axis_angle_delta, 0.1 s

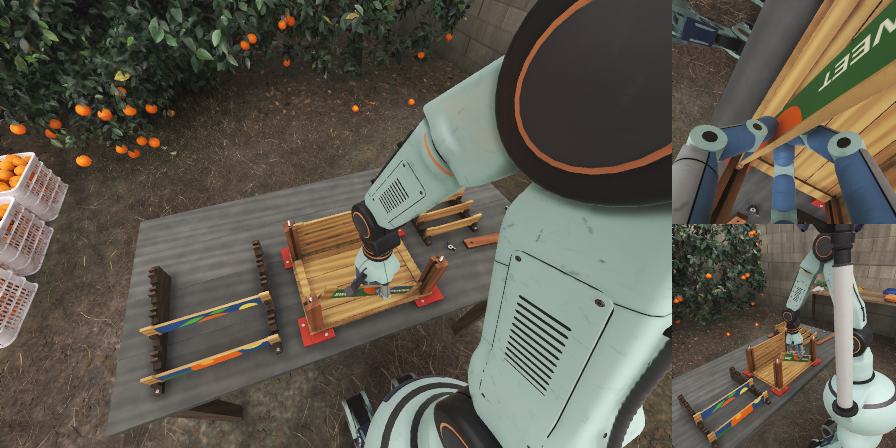R 275 7 125, -8 -7 -99, 100 3 -8, 2, tips 0 -13 146, 4 4 145, -7 4 144. Base. Head -18 52. Camera 44 186 721, 59 -20 -79, -32 -95 0

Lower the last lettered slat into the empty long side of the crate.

position: 0.0 0.0 -3.5; rotation: -0.13 -0.45 0.88 1.0; gripper: 0.0; thumb: 0.0 1.2 -0.6; index: -1.2 -0.9 -1.0; middle: 1.2 -0.7 -0.8
base: 0.0 0.0 0.0
head: 0.1 0.0
